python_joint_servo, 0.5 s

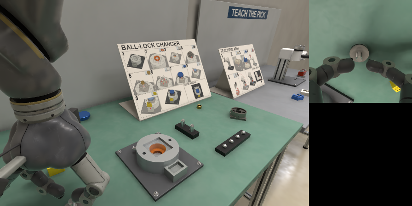R joints -36 42 2 105 -12 39 -26, 487 326 47, 0 0 -100, 57 82 0, 19, tips 0 -22 158, 30 125 157, 0 20 160, -30 125 157. Torso joints 783. Base. Camera 232 264 337, 83 -35 -43, -39 -92 1
arm.servo_j([-0.627, 0.733, 0.030, 1.825, -0.212, 0.681, -0.458])
arm.gripper.move(0.019)
arm.move_thumb(0.000, -0.022, 0.158)
arm.move_index(0.030, 0.125, 0.157)
arm.move_middle(0.000, 0.020, 0.160)
arm.move_ring(-0.030, 0.125, 0.157)
torso.move(0.783)
base.move(0.000, 0.000, 0.000)

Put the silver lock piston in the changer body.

arm.servo_j([-0.627, 0.760, 0.030, 1.822, -0.207, 0.651, -0.449])
arm.move_index(0.030, 0.125, 0.156)
